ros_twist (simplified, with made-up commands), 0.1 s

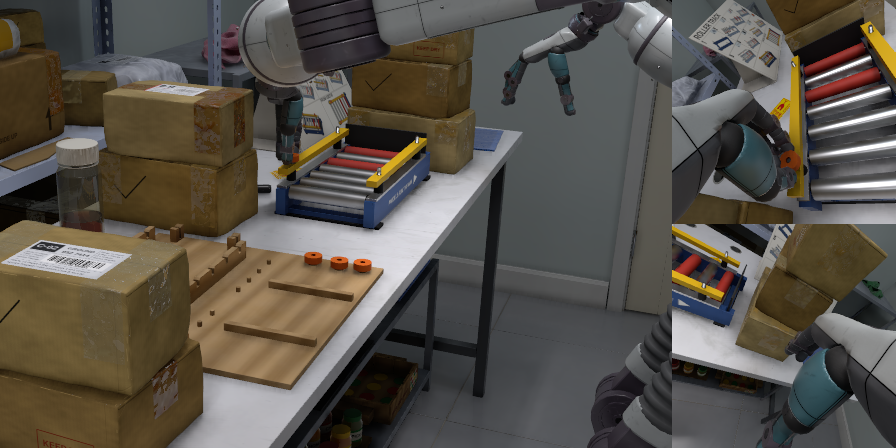R 305 -563 167, 0 0 -100, 94 -34 0, 119, tips 21 -14 152, 30 130 154, 6 130 155. L 731 -161 116, 0 0 -100, -29 96 0, 12, tips 22 -40 152, 33 -80 156, 8 -63 153. Base. Camera 146 1513 617, 26 -90 -34, -96 -29 3

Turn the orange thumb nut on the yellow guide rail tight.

right_twist: {linear: {x: 0.000, y: 0.000, z: 0.000}, angular: {x: 0.00, y: 0.00, z: 0.00}}
right_gripper: {position: 0.119}
right_thumb: {thumb_x: 0.000, thumb_y: 0.000, thumb_z: 0.000}
right_index: {index_x: 0.000, index_y: 0.000, index_z: 0.000}
right_middle: {middle_x: 0.000, middle_y: 0.000, middle_z: 0.000}
left_twist: {linear: {x: 0.000, y: 0.000, z: 0.000}, angular: {x: 0.00, y: 0.00, z: 0.00}}
left_gripper: {position: 0.000}
left_thumb: {thumb_x: 0.000, thumb_y: 0.000, thumb_z: 0.000}
left_index: {index_x: 0.000, index_y: 0.000, index_z: 0.000}
left_middle: {middle_x: 0.000, middle_y: 0.000, middle_z: 0.000}
cmd_vel: {linear: {x: 0.000, y: 0.000}, angular: {z: 0.00}}
